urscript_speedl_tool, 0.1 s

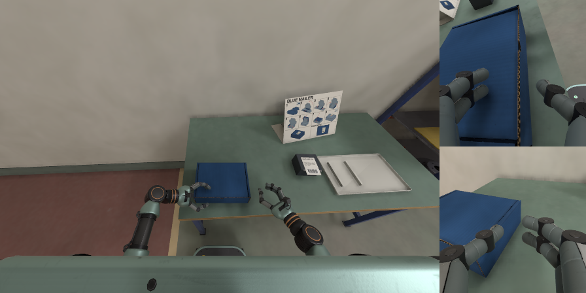R 209 659 270, -42 26 87, 90 0 43, 22, tips 0 -20 145, 12 20 146, -12 19 147. L -65 705 254, 82 54 20, 0 35 -94, 60, tips 0 39 145, 12 -38 147, -12 -39 147. Base. Head 0 52. Camera 1596, 0 78 62, 100 0 0

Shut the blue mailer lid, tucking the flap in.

speedl(in_tool([-0.115, 0.145, -0.074, 0.35, -0.84, -1.08]), a=5) # right
rq_move(199) # right
set_thumb([0.000, -0.058, 0.001]) # right
set_index([0.000, 0.038, 0.000]) # right
set_middle([0.000, 0.051, 0.000]) # right
speedl(in_tool([0.139, -0.024, -0.193, 0.06, -0.38, 0.00]), a=5) # left
rq_move(134) # left
set_thumb([0.000, 0.000, 0.000]) # left
set_index([0.000, 0.000, 0.000]) # left
set_middle([0.000, 0.000, 0.000]) # left
set_base([0.000, 0.000, 0.00])
set_head([0.00, 0.00])
